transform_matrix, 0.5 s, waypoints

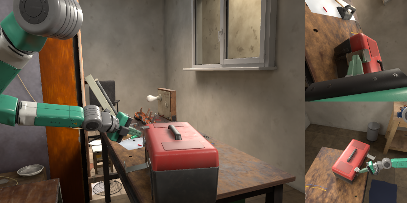R 298 -285 161, 30 -85 -43, -12 -48 87, 0. Base. Camera -638 -32 429, 94 -32 -14, -33 -94 -3
matrix: 0.945 -0.120 0.303 0.298 0.211 -0.484 -0.849 -0.285 0.248 0.867 -0.432 0.161; gripper: 0.000
base: 0.000 0.000 0.000

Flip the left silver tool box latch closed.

matrix: 0.947 -0.113 0.300 0.312 0.203 -0.515 -0.833 -0.230 0.249 0.850 -0.465 0.181
